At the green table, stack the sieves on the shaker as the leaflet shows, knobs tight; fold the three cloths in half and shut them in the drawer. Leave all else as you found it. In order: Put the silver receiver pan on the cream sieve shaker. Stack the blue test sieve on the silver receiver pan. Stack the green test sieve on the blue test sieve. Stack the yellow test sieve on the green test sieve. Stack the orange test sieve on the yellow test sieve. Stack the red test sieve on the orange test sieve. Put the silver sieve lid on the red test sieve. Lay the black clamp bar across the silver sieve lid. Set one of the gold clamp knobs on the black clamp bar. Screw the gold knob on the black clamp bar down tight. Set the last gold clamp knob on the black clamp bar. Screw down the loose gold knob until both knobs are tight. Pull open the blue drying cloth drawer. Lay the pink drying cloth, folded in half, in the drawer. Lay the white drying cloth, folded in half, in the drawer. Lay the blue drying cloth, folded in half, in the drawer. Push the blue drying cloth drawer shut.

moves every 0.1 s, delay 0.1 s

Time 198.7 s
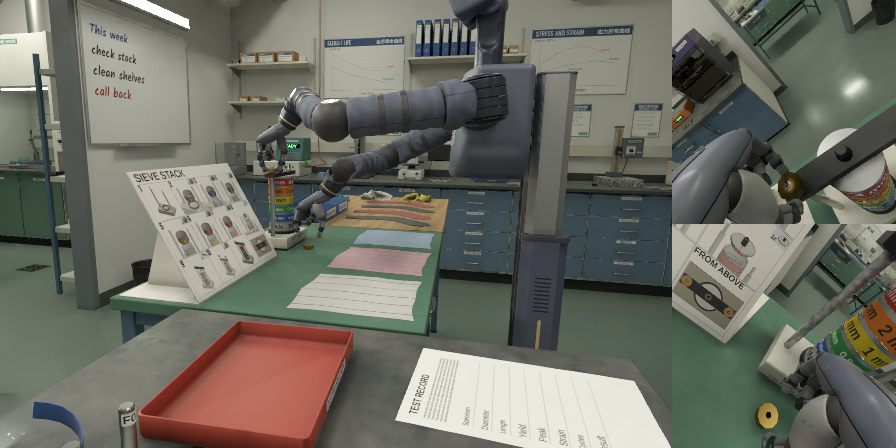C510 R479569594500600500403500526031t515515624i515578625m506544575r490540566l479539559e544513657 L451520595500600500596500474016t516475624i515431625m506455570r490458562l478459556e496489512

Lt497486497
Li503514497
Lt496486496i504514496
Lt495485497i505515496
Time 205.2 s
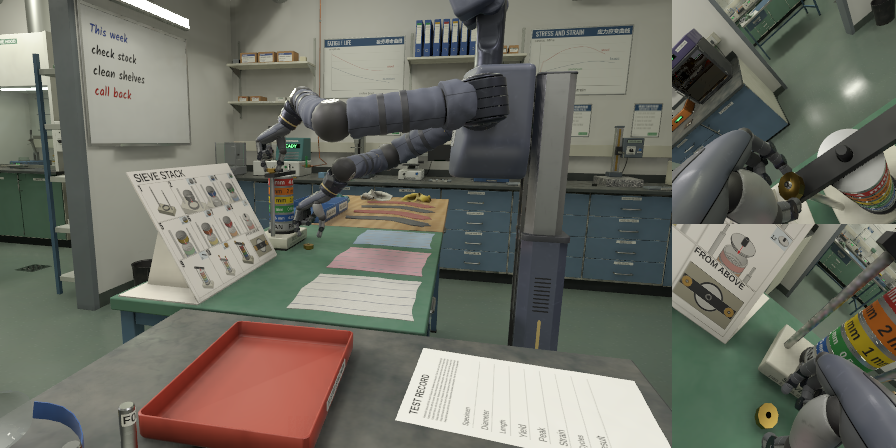C510 R479569594500600500403500526031t515515624i515578625m506544575r490540566l479539559e544513657 L451520595500600500596500474014t514473625i520433626m506455570r490458562l478459556e496489512

Lt494481497i502518496
hold
Lt497487498i498510497
L497502496t492493498i501503499
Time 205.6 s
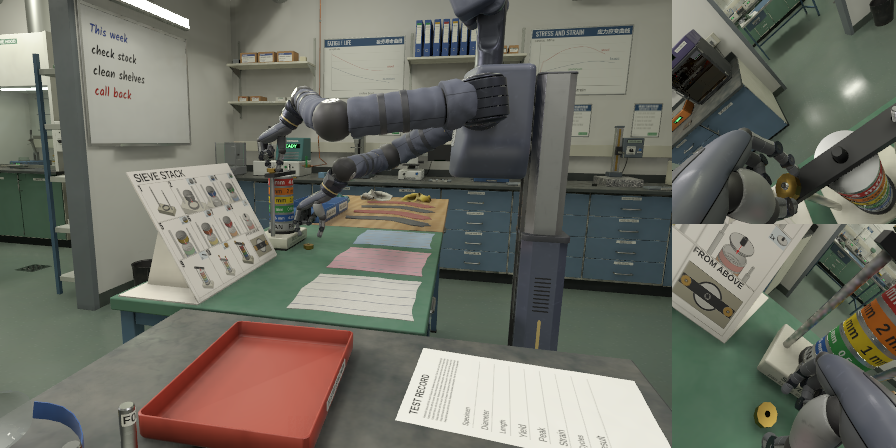C510 R479569594500600500403500526031t515515624i515578625m506544575r490540566l479539559e545513657 L451519596500600500596500473009t509471626i529439626m506455570r490458562l478459556e496488512

Lt487498498i504497500
Lt489499498i503496500
Lt499503498i498493500
Lt510508499i490492500
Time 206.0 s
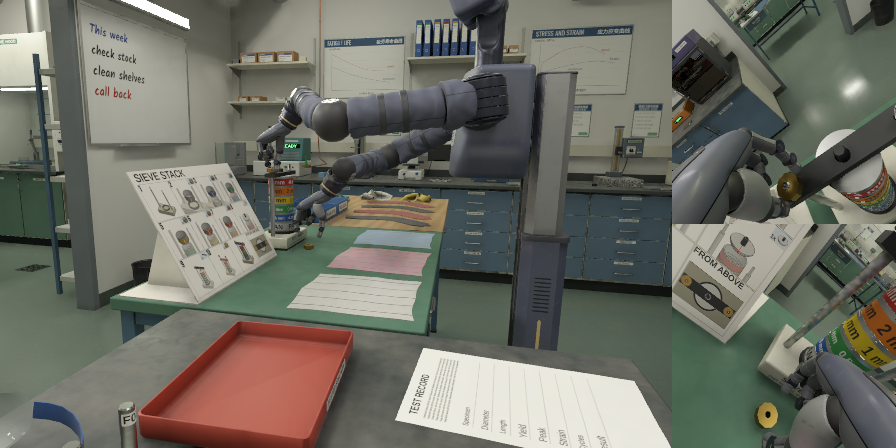C510 R479569594500600500403500526031t515515624i515578625m506544575r490540566l479539559e544513657 L451520595500600500596500473008t498469625i533438625m506455570r490458562l478459556e496489512

Lt515509500i485492500
Lt499500500i501500500
Lt500499500i499500500m500501502r500500501
Lt506502500i493499500m500501504r500502504l500502503
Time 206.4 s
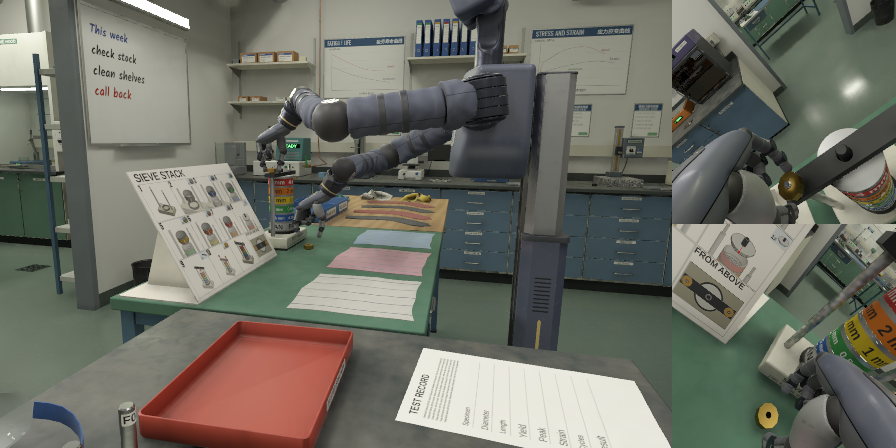C510 R479569594500600500403500526031t515515624i515578625m506544575r490540566l479539559e544513657 L451520595500600500596500473019t508476625i522429626m506455570r490458562l478459556e496489511

Lt510504500m500501504
Lt507505500i493496500
Ll501500501
L500501500t501502500
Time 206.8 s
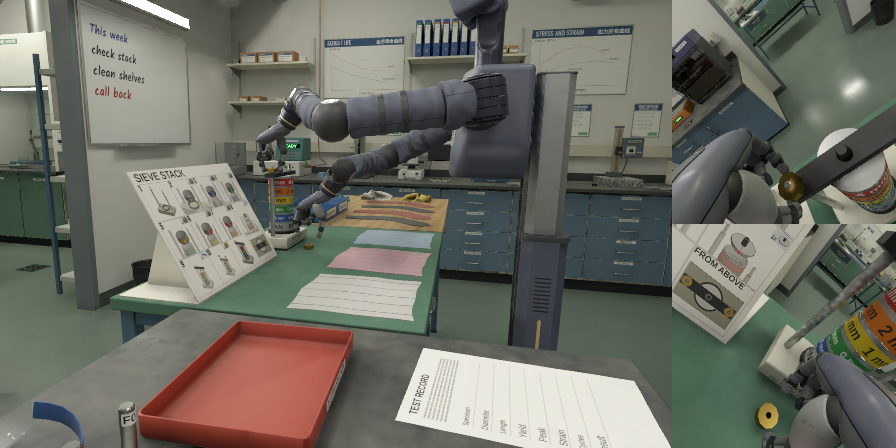C510 R479569594500600500403500526031t515515624i515578625m506544575r490540566l479539559e544513657 L451520595500600500596500473021t514478625i516428626m506456574r490460566l478461559e496489511

L500501500
hold
hold
L501501500
hold
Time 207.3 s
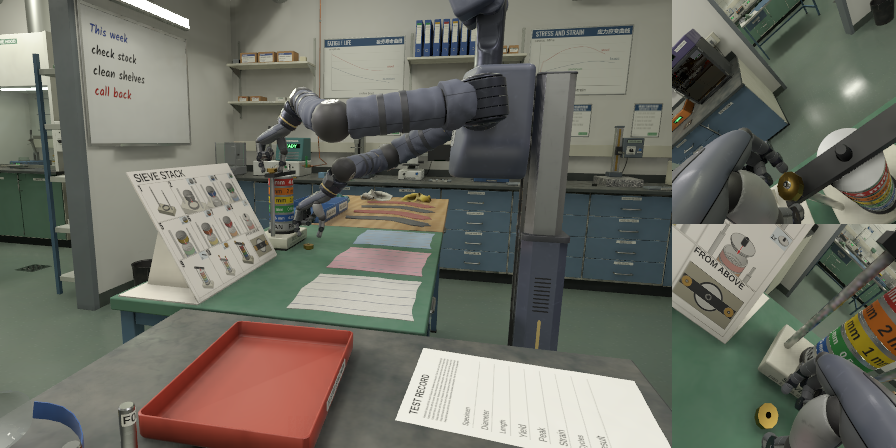C510 R479569594500600500403500526031t515515624i515578625m506544575r490540566l479539559e544513657 L451520595500600500596500473024t515480625i515426626m506456574r490460566l479461560e496489512

L500501500
hold
hold
L500501500
hold
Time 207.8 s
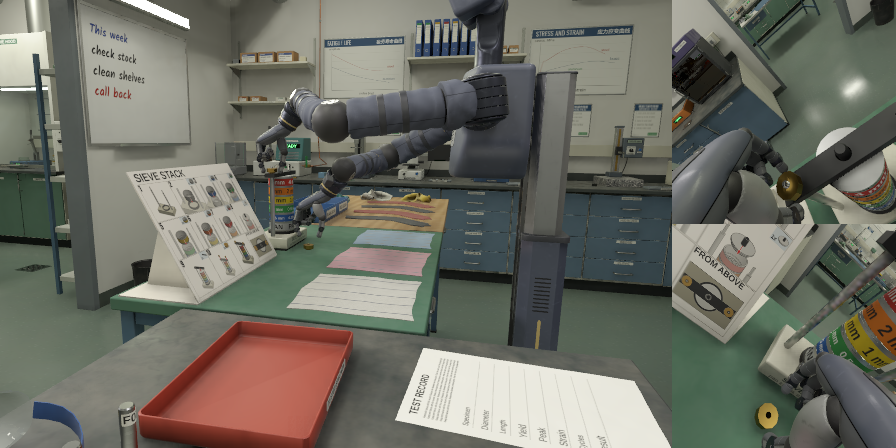C510 R479569594500600500403500526031t515515624i515578625m506544575r490540566l479539559e544513657 L451521595500600500596500473024t515480625i515426626m506456574r490460566l479461560e496489512

hold
hold
L500501500
hold
hold
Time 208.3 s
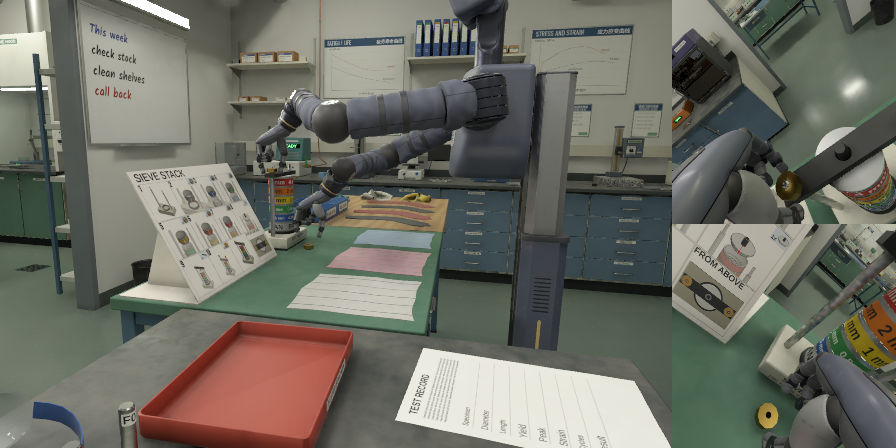C510 R479569594500600500403500526031t515515624i515578625m506544575r490540566l479539559e544513657 L451521595500600500596500473024t515480625i515426626m506456574r490460566l479461560e496489512

L501499500
L501498500
L500497500
hold
L500498500
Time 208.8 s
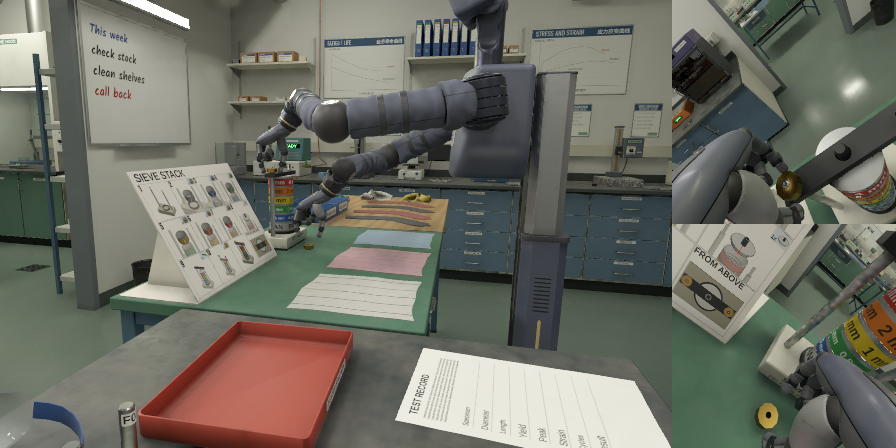C510 R479569594500600500403500526031t515515624i515578625m506544575r490540566l479539559e544513657 L451521595500600500596500473024t515480625i515426626m506456574r490460566l479461560e496489512

L500498500
hold
hold
Lt500495500i500505500
Lt500494500i500506500
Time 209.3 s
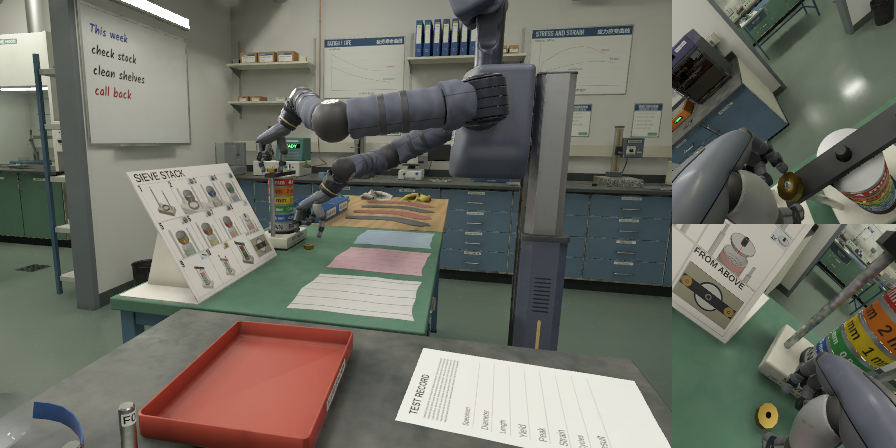C510 R479569594500600500403500526031t515515624i515578625m506544575r490540566l479539559e544513657 L451520595500600500596500473024t515480625i515426626m506456574r490460566l479461560e496489512

Lt500494500i500507500
Lt500495500i500507500
Lt500499499i500503499
Lt501495499i501507498m500500499r500500499l500500499
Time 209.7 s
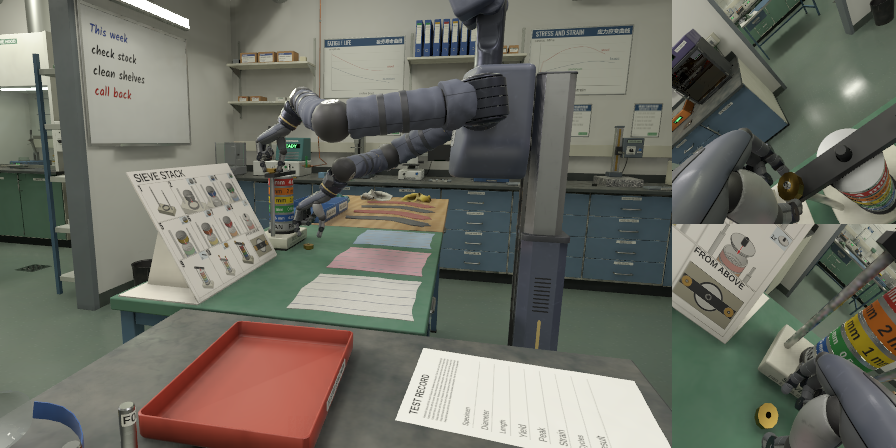C510 R479569594500600500403500526031t515515624i515578625m506544575r490540566l479539559e544513657 L451520595500600500596500473015t515475625i515432626m507456574r490460566l479461560e496489512

Lt501490497i502511496m500500497r500500497l500500497
Lt501487497i502514496
Lm500500497r500500497l501500497
Lm500500497r500500497l501499498
Lm500500497l501499498
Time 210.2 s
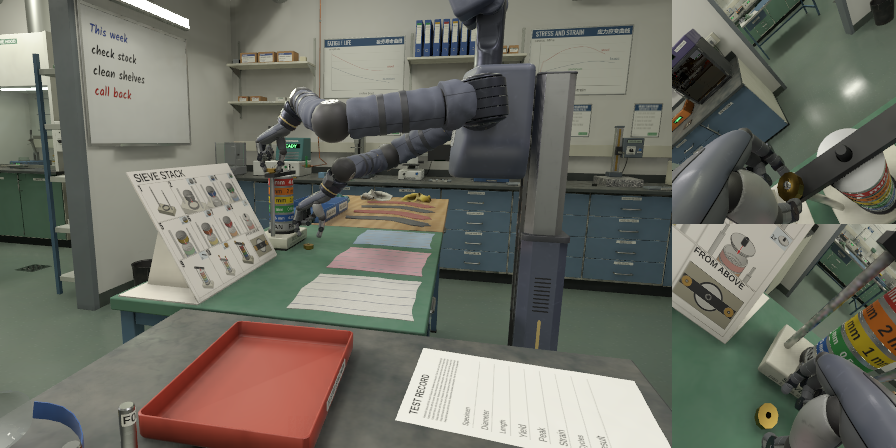C510 R479569594500600500403500526031t515515624i515578625m506544575r490540566l479539559e544513657 L450520595500600500596500473014t515474624i516433625m507456571r490460562l479461556e496489512

Lm500500497r500500497l500500498
hold
Lm500500497r500499497l500500498
hold
Lm500500497l500499498
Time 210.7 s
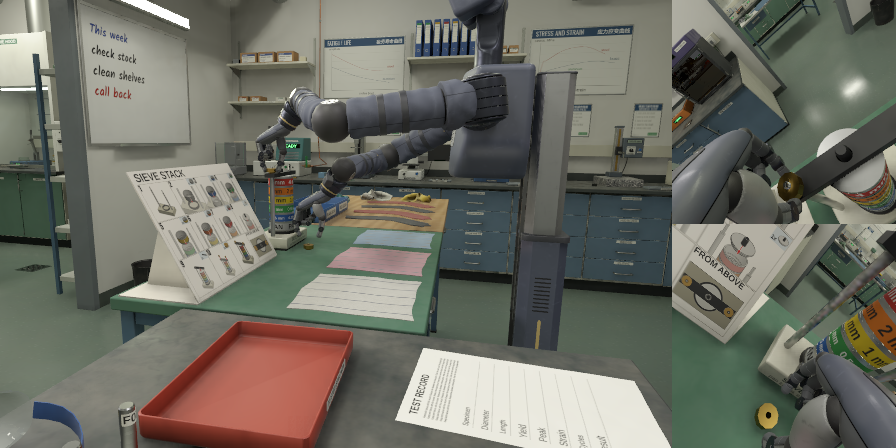C510 R479569594500600500403500526031t515515624i515578625m506544575r490540566l479539559e544513657 L450520595500600500596500473014t515474624i515433625m507456567r490460559l479460553e496489512

Lm500499497r499499498
hold
hold
L501499500500503500500r500498499l500499499
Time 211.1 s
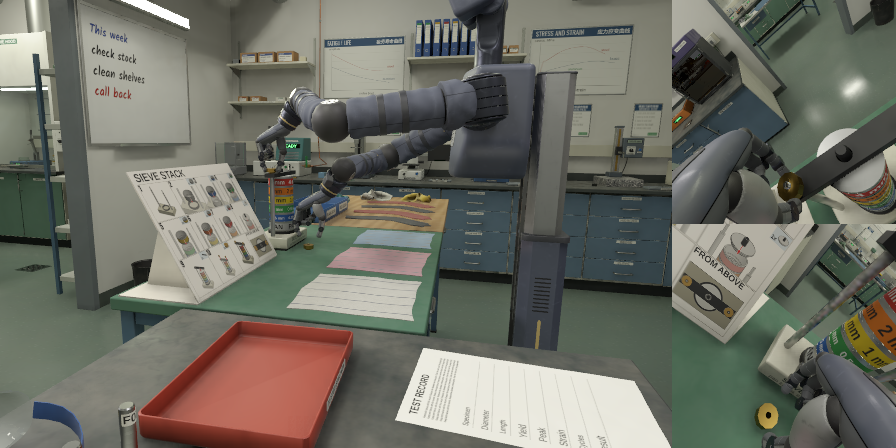C510 R479569594500600500403500526031t515515624i515578625m506544575r490540566l479539559e544513657 L450520595500600500596500473015t515474624i515433625m507455563r490459557l478459552e496489512

L501499500500509500500
L501499499500514500500
L501499500500515500500
L501499500500515500500
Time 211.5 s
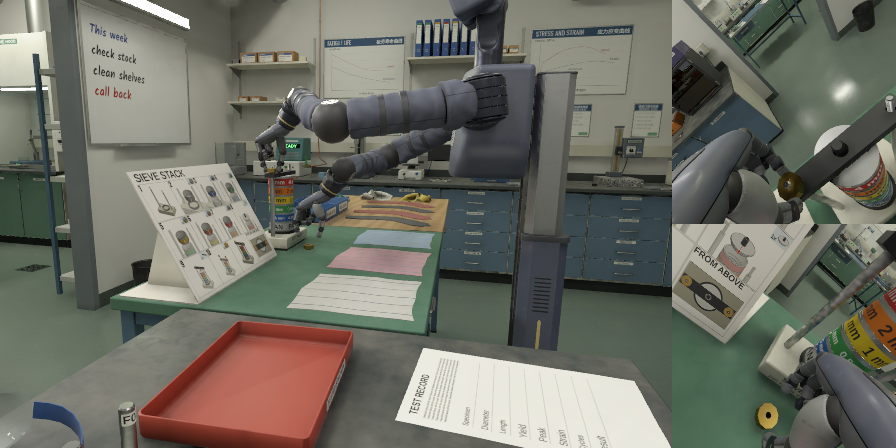C510 R479569594500600500403500526031t515515624i515578625m506544575r490540566l479539559e544513657 L450520595500600500592500462014t517474624i515433625m507455563r490457556l478458551e496489509

L501499500500516500500
L501499501500516500500t495489497
L501499501501515500500
L501499500501515500500
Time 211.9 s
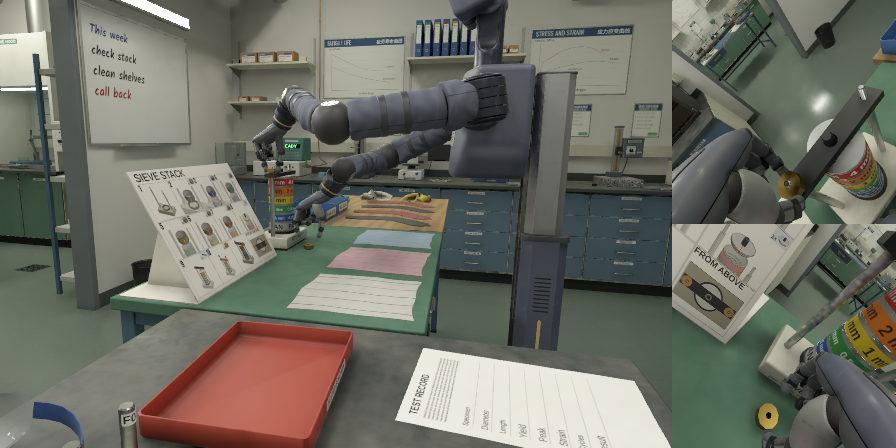C510 R478569594500600500403500526031t515515624i515578625m506544575r490540566l479539559e544513657 L450520595500600499581500441014t520473624i515433625m507455563r490457556l478458551e496490506

L501499500499494500500
L501500500499488500500t491489497
hold
hold
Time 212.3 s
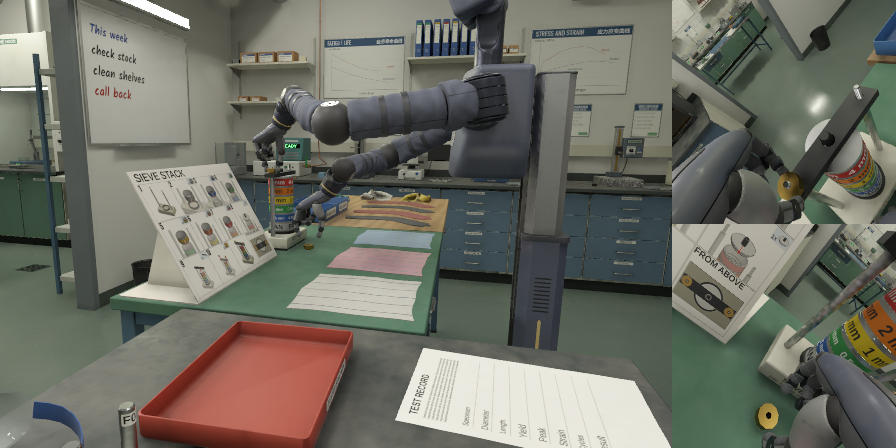C510 R479569594500600500403500526031t515515624i515578625m506544575r490540566l479539559e544513657 L451520595500600499581500441014t518473624i515433625m507455563r490457556l478458551e496490507

hold
L500500500500500500500t497494499i502507499
Lt499500500i500500501
Lt500501500i500498500
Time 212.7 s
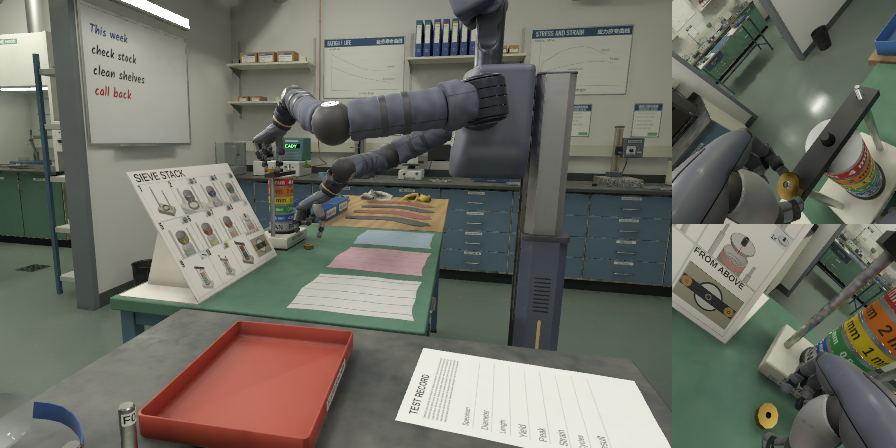C510 R479569594500600500403500526031t515515624i515578625m506544575r490540566l479539559e544513657 L451520595500600499581500442015t518474624i515433625m507455563r490457556l478458551e496490507

L500500499t500503500i500497500
Lt500504500i500497499
Li500497500
Lt499502500m500501504r500501502l500501501
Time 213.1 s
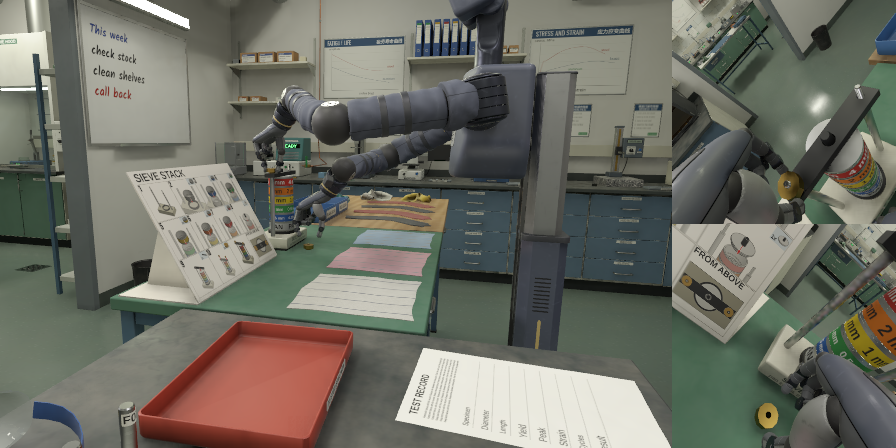C510 R479569594500600500403500526031t515515624i515578625m506544575r490540566l479539559e544513657 L450520595500600499581500441019t518477624i515429626m507455563r490457556l478458551e496490506

Lt498501500m500502507r500502506l501502505
Lt498501500m500502507r500501504l500501504
Lt498501500m500500506r500503504l500501503
Lm500499505r500502504l501502503
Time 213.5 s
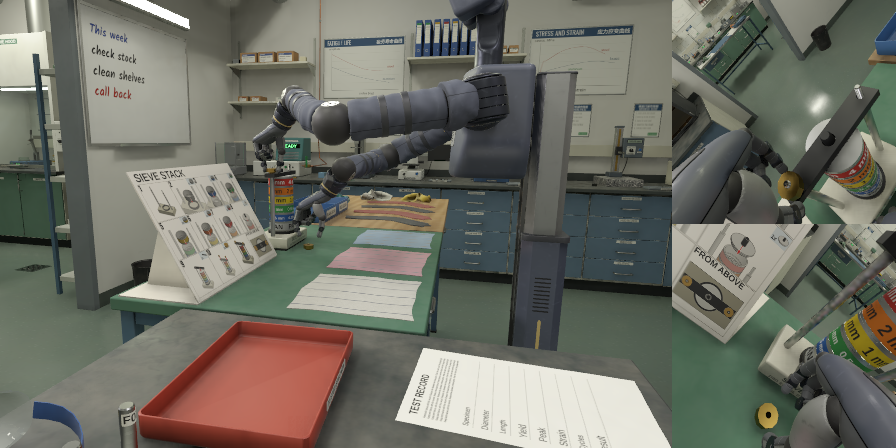C510 R479569594500600500403500526031t515515624i515578625m506544575r490540566l479539559e544513657 L451520595500600499581500441021t516479624i515427626m507457569r490459560l478460554e496490506

Lm500500502l501502503
Lm499500502
Lr500500502l500500502
hold
L500500500500499500500r500499501
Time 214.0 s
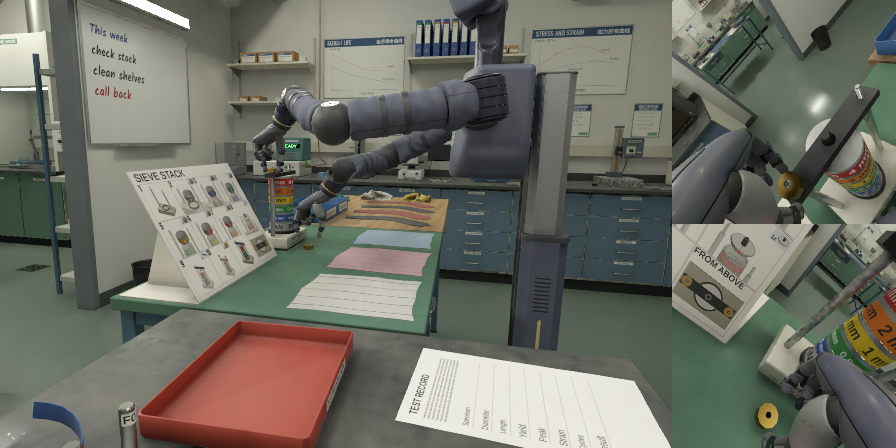C510 R479569594500600500403500526031t515515624i515578625m506544575r490540566l479539559e544513657 L450520595500600499581500441022t515479624i515427626m506457574r490461564l479462558e496490506

Lr500499501l500499501
L501500501500499500500
hold
hold
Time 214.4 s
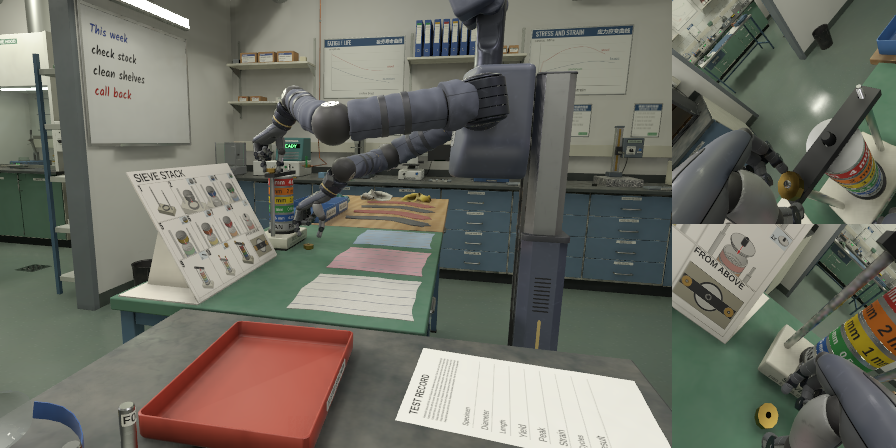C510 R479569594500600500403500526031t515515624i515578625m506544575r490540566l479539559e544513657 L451520595500600499582500442022t515479624i515427626m506457574r490460566l478461560e496490507

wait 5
Lt499495500i500507500
hold
Lt500495500i500507500
Lt500495500i500502499
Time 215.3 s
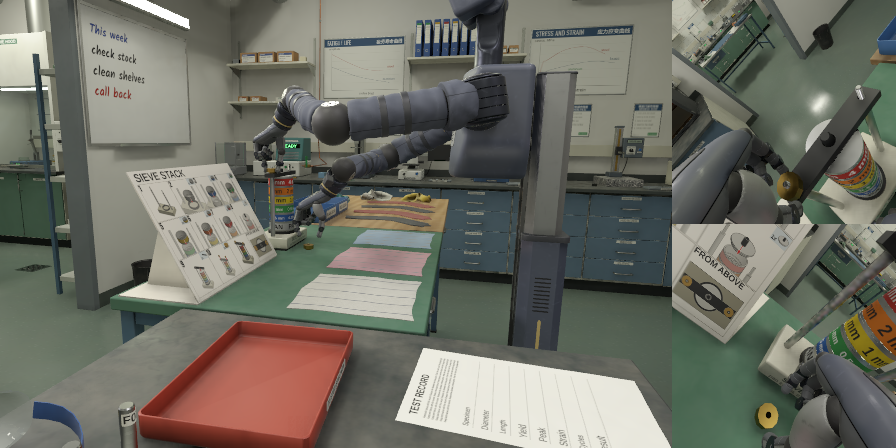C510 R479569594500600500403500526031t515515624i515578625m506544575r490540566l479539559e544513657 L451520595500600499582500443017t515476624i515431626m506457574r490460566l478461560e496490507

L500499500t501497499i501506498
Lt501492498i502511497m500500498r500500498l501500498
Lt501488496i502515496m500500497r500500497
Lt501487497i502515496l501499497
Lm500500497r500500497
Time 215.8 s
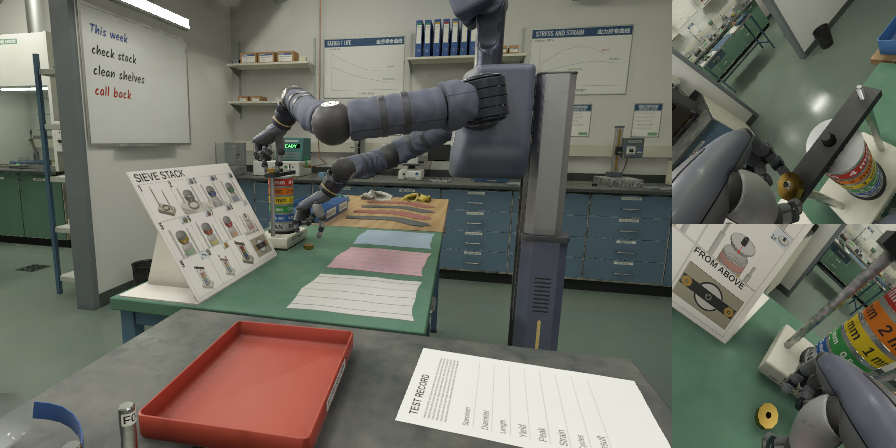C510 R478569594500600500403500526031t515515624i515578625m506544575r490540566l479539559e544513657 L450520595500600499582500443014t515474624i515433625m506457572r490460564l479461558e496490507

Lm500500497r500500497l501500498
Lm500500497r500500497l500500498
Lm500500497r500500497l500500498
hold
Lm500500497r500499497l500499498
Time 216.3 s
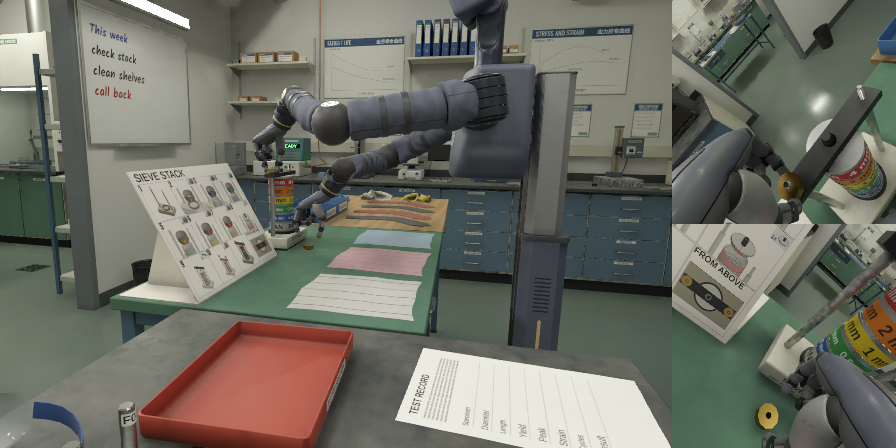C510 R478569594500600500403500526031t515515624i515578625m506544575r490540566l479539559e544513657 L450520595500600499582500443014t515474624i515433625m506456567r490460560l479460554e496490507

hold
Lm500500497l500499498
Lm500499498r499499498l500499498
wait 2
Lr500498499
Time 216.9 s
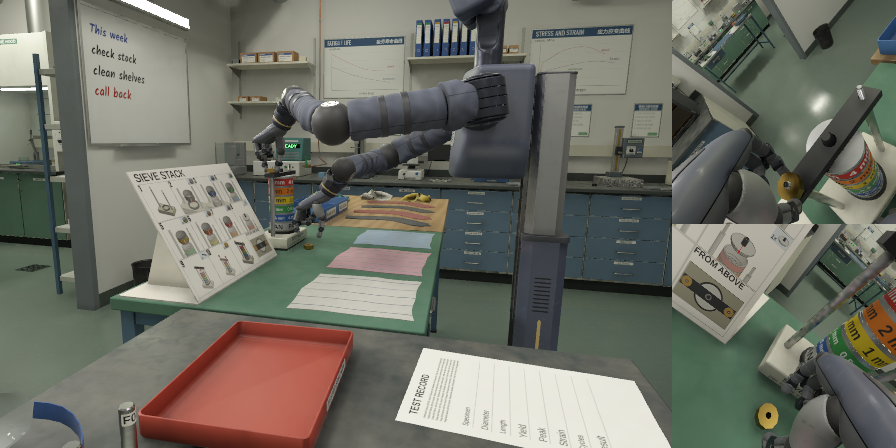C510 R478569594500600500403500526031t515515624i515578625m506544575r490540566l479539559e544513657 L450520595500600499582500443015t515474624i515433625m506456563r490458556l478458551e496490507

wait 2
L501499500500502500500
L501499500500506500500
L501499500500510500500
L501499500500511500500
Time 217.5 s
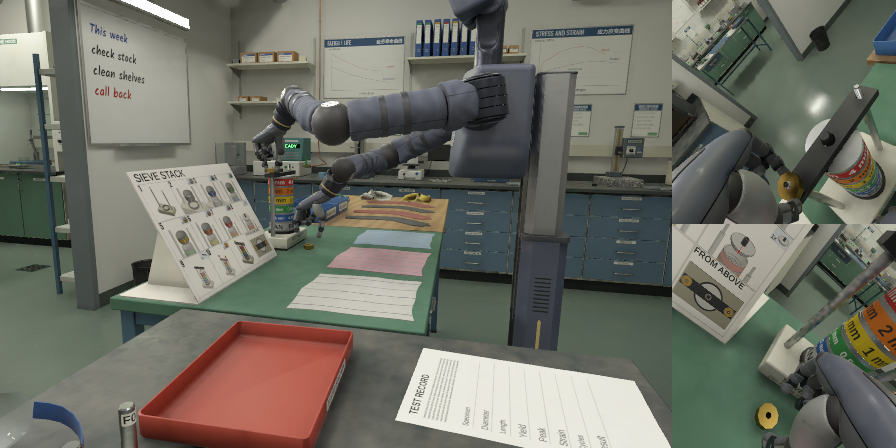C510 R478569594500600500403500526031t515515624i515578625m506544575r490540566l479539559e544513657 L450520595500600499579500439015t515474624i515433625m506456563r490457556l478458551e496490506

L501499500500511500500
L501499501500511500500
L501499501500511500500t498489497
L501499501500511500500
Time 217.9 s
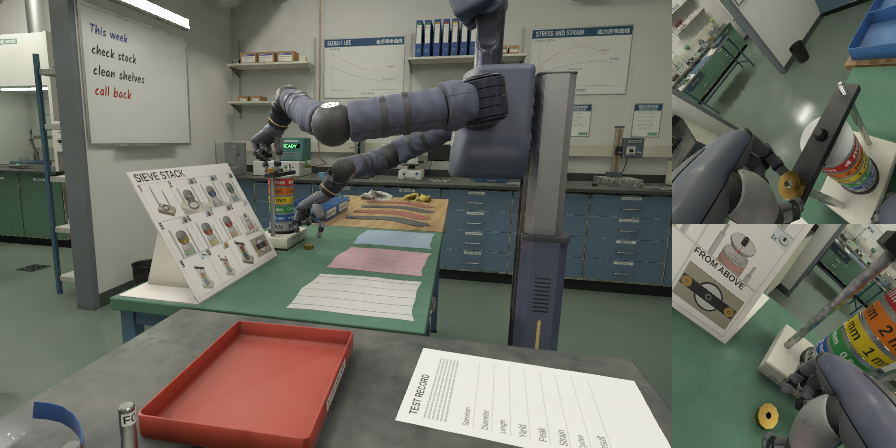C510 R478569594500600500403500526031t515515624i515578625m506544575r490540566l479539559e544513657 L450520595500600499568499427014t518474624i515433625m506456563r490457556l478458551e497491505

L501499501500511500500
L501499501500511500500
L502499501501511500500t496489497
L501499501501511500500
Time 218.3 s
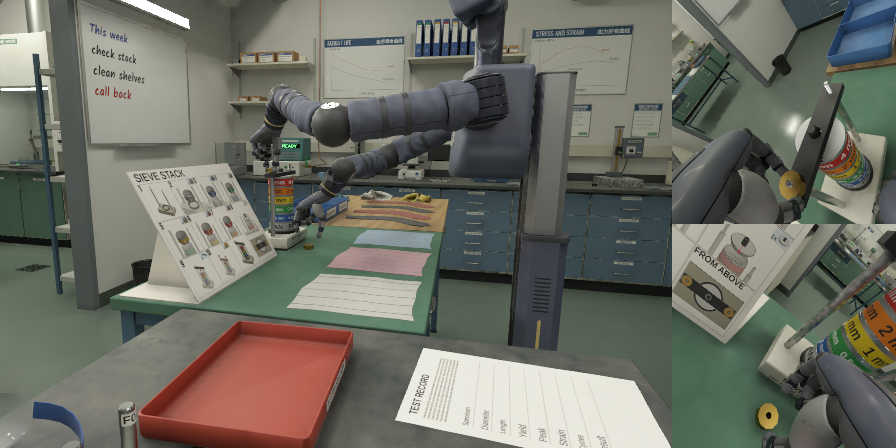C510 R478569594500600500403500526031t515515624i515578625m506544575r490540566l479539559e544513657 L450520595500600499556499417014t518474624i515433625m506456563r490457556l478458551e497491505

L500500499499496500500
L500500499499491500500
Lt495488497i502515496
hold
